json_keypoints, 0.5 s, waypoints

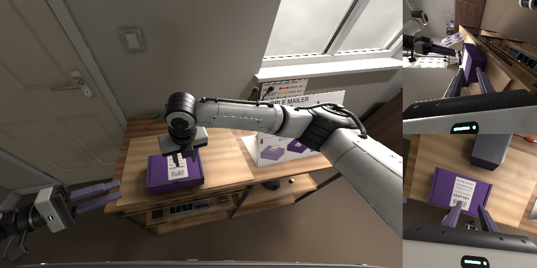R 414 59 145, 16 7 -99, 33 -94 -1, 50. L 320 284 112, 47 -83 -29, -35 13 -93, 40. Base. Head 0 47. Camera 150 0 570, 68 0 -73, 0 -100 0
{"right": {"points": [395.0, 51.3, 263.0, 402.3, 92.3, 145.2, 425.4, 26.5, 144.4]}, "left": {"points": [262.8, 383.6, 146.6, 309.2, 287.6, 83.9, 330.0, 280.0, 140.0]}, "base": [0.0, 0.0, 0.000], "head": [0.002, 0.820]}

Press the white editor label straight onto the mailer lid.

{"right": {"points": [398.3, -20.0, 289.8, 418.6, 32.5, 178.2, 454.6, -27.3, 178.5]}, "left": {"points": [262.6, 383.4, 146.8, 309.1, 287.4, 84.1, 329.9, 279.8, 140.2]}, "base": [-0.2, 0.0, 0.000], "head": [0.000, 0.819]}
